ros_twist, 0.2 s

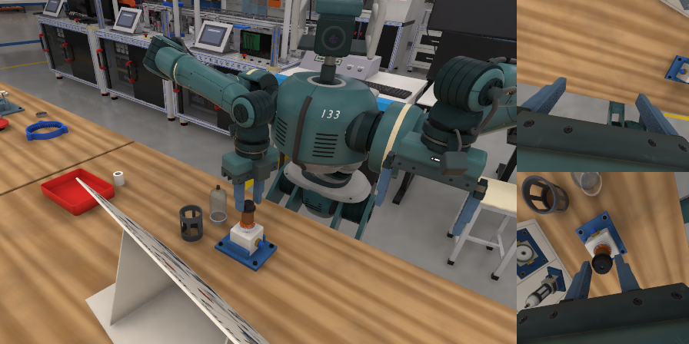R 378 8 138, 0 0 -100, -96 29 0, 37. L 347 318 244, 0 0 -100, 0 -100 0, 110. Base. Camera 852 328 560, -72 -46 -52, -56 82 6

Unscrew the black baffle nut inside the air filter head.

right_twist: {linear: {x: 0.000, y: 0.000, z: 0.000}, angular: {x: 0.01, y: 0.01, z: -2.08}}
right_gripper: {position: 0.037}
left_twist: {linear: {x: 0.000, y: 0.000, z: 0.000}, angular: {x: 0.00, y: 0.00, z: 0.00}}
left_gripper: {position: 0.110}
cmd_vel: {linear: {x: 0.000, y: 0.000}, angular: {z: 0.00}}
